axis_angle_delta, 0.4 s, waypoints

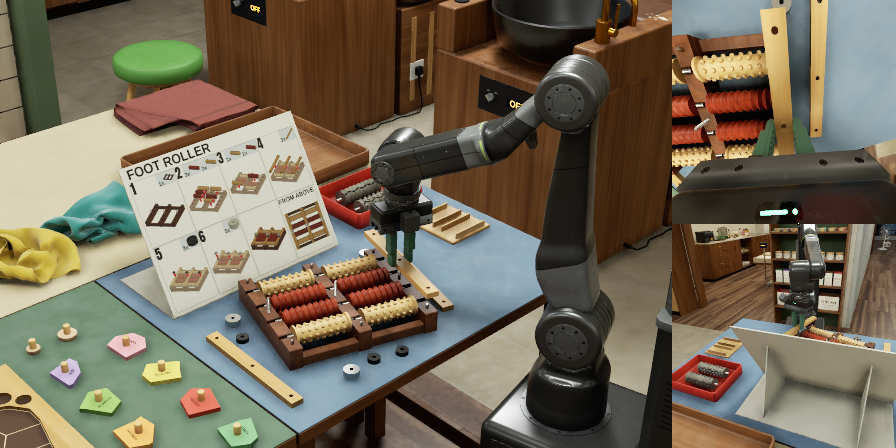R 425 2 95, 0 0 -100, -49 -87 0, 24. Base. Camera -529 1541 1168, 51 -71 -48, -81 -58 -1

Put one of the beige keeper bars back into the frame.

position: 0.0 0.0 -2.6; gripper: 1.4
base: 0.0 0.0 0.0
